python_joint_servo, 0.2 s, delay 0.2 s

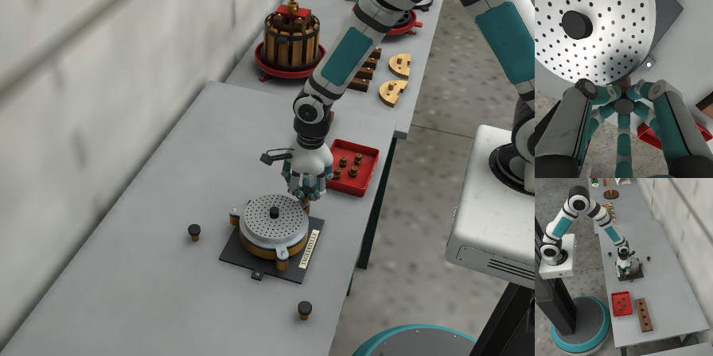R joints 0 33 123 0 24 107, 485 4 109, 0 0 -100, -28 -96 0, 23, tips 0 -20 145, 19 -6 145, 12 16 145, -11 16 145, -18 -6 146. Torso joints 833. Base. Camera 230 870 1010, 27 -67 -69, -92 -39 2
arm.servo_j([-0.007, 0.573, 2.151, -0.001, 0.418, 1.862])
arm.gripper.move(0.023)
arm.move_thumb(0.000, -0.020, 0.145)
arm.move_index(0.019, -0.006, 0.145)
arm.move_middle(0.012, 0.016, 0.145)
arm.move_ring(-0.011, 0.016, 0.145)
arm.move_little(-0.018, -0.006, 0.146)
torso.move(0.833)
base.move(0.000, 0.000, 0.000)

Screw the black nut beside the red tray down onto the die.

arm.servo_j([-0.007, 0.571, 2.150, 0.002, 0.423, 2.716])
arm.gripper.move(0.009)
arm.move_thumb(0.000, -0.016, 0.143)
arm.move_index(0.013, -0.004, 0.142)
arm.move_middle(0.008, 0.011, 0.142)
arm.move_ring(-0.008, 0.011, 0.142)
arm.move_little(-0.013, -0.004, 0.143)
